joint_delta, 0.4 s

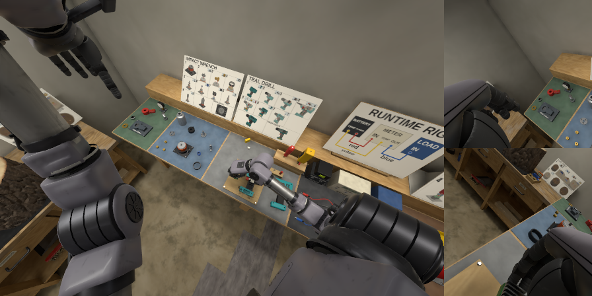R joints -19 19 117 36 -64 -31, 354 -286 923, 0 -1 -100, 81 59 -1, 16, tips 14 31 124, 22 61 126, 5 62 125, -12 43 56, -28 40 50. L joints 83 -23 67 163 115 -170, 621 -50 1498, 0 0 -100, -100 0 0, 96, tips 15 12 123, 26 -105 124, 5 -106 125, -16 -106 122, -40 -102 103. Torso joints 789. Base. Head -42 61. Camera 209 -44 1725, 36 -33 -87, -67 -74 0

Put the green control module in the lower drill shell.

R324537557398662681485t504527490i499484495m500489495r500500500l500499500 L500500500500499500500 B500500500
